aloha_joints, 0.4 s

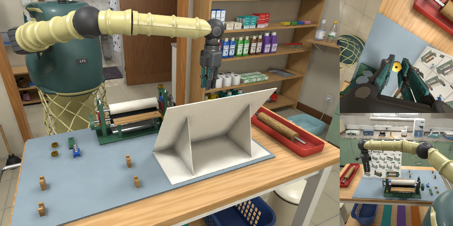R joints 105 -13 74 51 -66 -85 -25, 819 327 1067, 0 -1 -100, 100 -7 0, 19. Torso joints 665. Base. Camera 1475 -445 1439, -68 57 -46, 64 77 0
[1.832, -0.223, 1.283, 0.894, -1.159, -1.483, -0.439, 0.17, 0.665, 0.000, 0.000, 0.000]

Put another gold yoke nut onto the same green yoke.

[1.855, -0.064, 1.370, 1.145, -1.222, -1.506, -1.260, 0.09, 0.665, 0.000, 0.000, 0.000]
